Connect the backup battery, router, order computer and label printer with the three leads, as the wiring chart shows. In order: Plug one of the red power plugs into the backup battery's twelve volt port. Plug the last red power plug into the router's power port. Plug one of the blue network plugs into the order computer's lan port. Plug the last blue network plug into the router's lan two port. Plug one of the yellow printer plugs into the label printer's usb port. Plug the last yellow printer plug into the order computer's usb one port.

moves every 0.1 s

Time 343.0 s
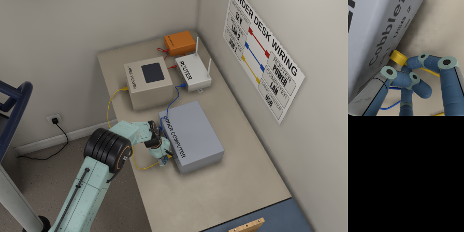C556 R493821412530595507412530464016t500528600i508506635m492506635e455697353

R507500502
R506500502t500500501
hold
Rt500500501
R505500502
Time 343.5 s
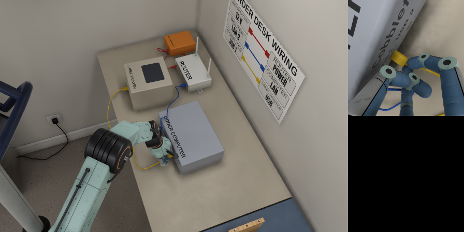C556 R494821412530595507412530464016t500528601i508507635m492507635e456697353

hold
R501500501
R498500499
R497500498
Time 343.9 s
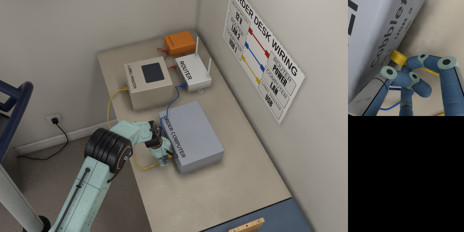C556 R493821411530595507412530464015t500528601i508504635m492504635e455696352

R496500499
R497499499
hold
Ri489499493
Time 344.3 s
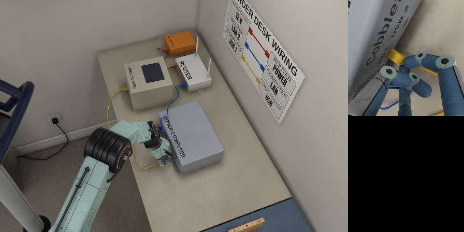C556 R493821411530595507412531464013t500528601i508501634m492501634e455696352

Rt500500501m511500494
Ri508505505m492505505
Ri512508506m488508506
Ri513509507m487509507
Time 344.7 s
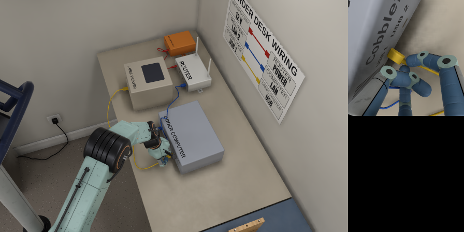C556 R492821411530595507412530464021t500528602i513505638m487505638e455696352

Rt500500498i514510506m486509506
Ri504504505m496504505
Ri499501503m501501503
Ri497499503m503499503
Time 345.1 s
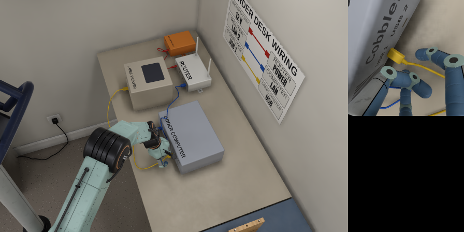C556 R492821411530595507412531464037t500528600i522512645m477512645e455696352

Rm503499502
Rt500500501i499500501
hold
Rt500500502i499500500
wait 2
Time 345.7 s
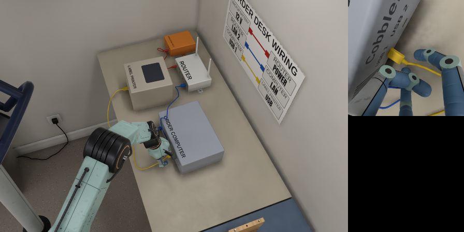C556 R492821411530595507412531464034t500528602i520512646m480511647e455696352

R500489500
R499477499
R497465495
R496457490
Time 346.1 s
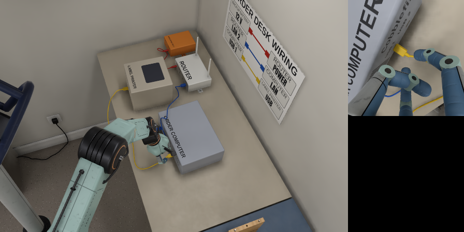C556 R492812410530595507412531464033t500528602i520511646m480511647e453689349

R494452486
R493457484
R495474490
R498492497
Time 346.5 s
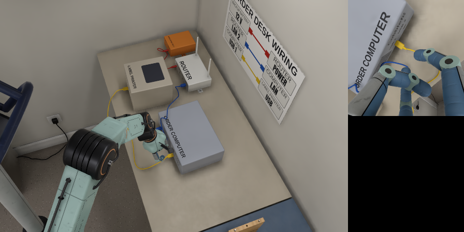C556 R489795404530595508412531464034t500528602i520511646m480511647e449676339

hold
hold
R499494497t500489512i502501492m498501492
R498487495t500464528i515508495m485509495
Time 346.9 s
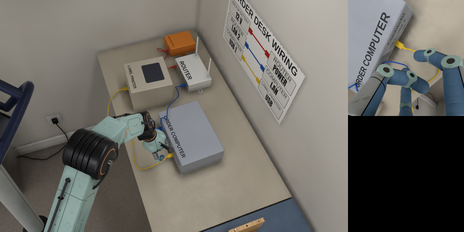C556 R489793404530595507412531464029t500522610i520512642m480511642e449676339

R496480492t500432540i525515502m475515502
R495476489t500431530i532519505m468519505
R495474486t500442515i531518504m471517504
R495475485t500453502i524514501m475514501
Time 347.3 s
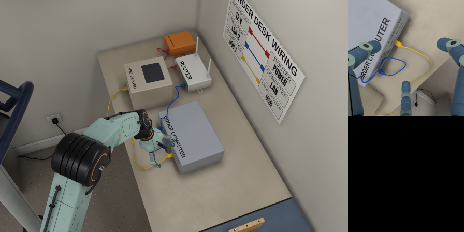C556 R487783399530595508412531464111t500441648i557533647m444533648e446668332

R494476484t500470499i518510499m481511499
R493477483i510506499
R493478482t500495499
R494478481
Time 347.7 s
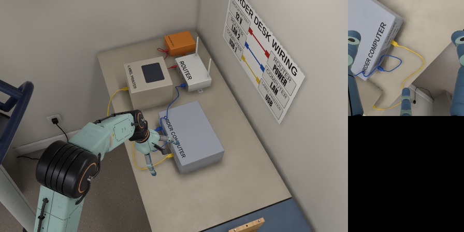C556 R484773391530595508412531464142t500418647i571541646m429541646e443661322

R494478481
R493480481t500501500
R494484485
R496488490
